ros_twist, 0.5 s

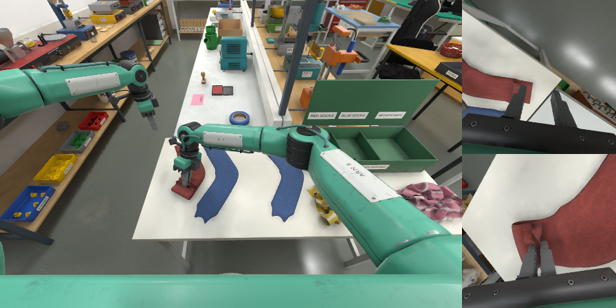R 513 179 29, -38 19 -91, 81 -41 -42, 6. L 717 324 159, 0 0 -100, 90 44 0, 40. Base. Head 0 49. Camera 135 2 631, 66 0 -75, 0 -100 0

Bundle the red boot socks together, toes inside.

right_twist: {linear: {x: 0.000, y: 0.000, z: 0.000}, angular: {x: 0.01, y: 0.00, z: 0.00}}
right_gripper: {position: 0.021}
left_twist: {linear: {x: 0.001, y: 0.000, z: 0.000}, angular: {x: 0.00, y: 0.00, z: 0.00}}
left_gripper: {position: 0.040}
cmd_vel: {linear: {x: 0.000, y: 0.000}, angular: {z: 0.000}}
head: {pan: 0.00, tilt: 0.00}
